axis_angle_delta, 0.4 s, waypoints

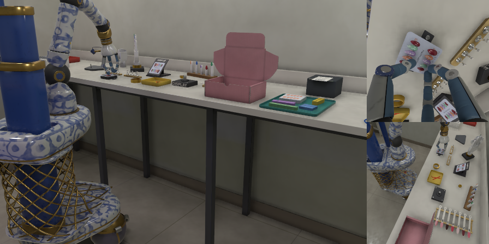R 494 -64 844, 18 -8 -98, 90 -39 20, 20, tips 0 -36 147, 8 4 147, -7 4 147. Base. Camera -1297 -922 1153, 92 24 -30, 24 -97 -1

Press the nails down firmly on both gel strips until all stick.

position: -0.2 0.2 0.2; rotation: 0.44 0.90 -0.02 0.9; gripper: 1.8; thumb: 0.0 0.0 0.0; index: 0.0 0.0 0.0; middle: 0.1 0.0 0.0
